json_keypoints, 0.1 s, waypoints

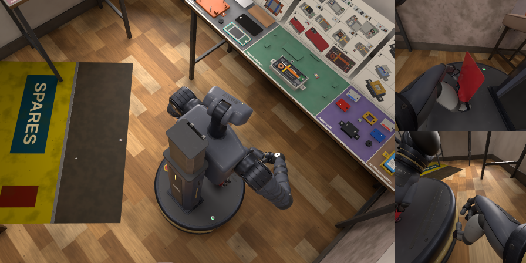R 286 -72 282, -61 20 -77, 28 96 4, 11, tips 18 28 107, 18 65 108, 7 43 75, -10 40 66, -21 39 59. L 75 -62 323, -69 -11 -71, -15 99 0, 71, tips 16 -3 124, 24 -91 125, 6 -89 125, -10 -43 56, -22 -42 51. Base. Camera -400 -314 2164, 29 27 -92, 74 -67 4
{"right": {"points": [358.8, -96.3, 374.3, 281.4, -86.8, 281.8, 290.0, -56.9, 282.9], "thumb": [17.6, 28.3, 106.7], "index": [17.7, 65.5, 107.7], "middle": [6.7, 43.3, 74.6], "ring": [-9.6, 40.2, 65.9], "little": [-20.7, 39.0, 59.5]}, "left": {"points": [158.2, -49.5, 408.9, 68.1, -17.2, 323.3, 81.7, -107.6, 323.7], "thumb": [15.6, -3.5, 124.4], "index": [23.6, -91.2, 125.0], "middle": [6.1, -88.6, 125.2], "ring": [-10.0, -43.2, 55.7], "little": [-21.7, -42.0, 51.2]}, "base": [0.0, 0.0, 0.000]}

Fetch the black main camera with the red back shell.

{"right": {"points": [358.9, -96.7, 373.7, 281.4, -87.2, 281.3, 290.0, -57.3, 282.4], "thumb": [17.6, 27.9, 107.5], "middle": [6.6, 43.3, 74.7], "ring": [-10.5, 39.7, 65.8], "little": [-21.5, 38.9, 59.3]}, "left": {"points": [163.8, -47.8, 407.3, 79.4, -22.0, 318.5, 88.0, -93.6, 318.8], "thumb": [14.2, -11.0, 124.6], "index": [22.9, -84.2, 125.4], "middle": [6.1, -88.1, 125.2], "ring": [-10.1, -43.5, 55.4], "little": [-21.0, -41.2, 51.8]}, "base": [0.0, 0.1, 0.000]}
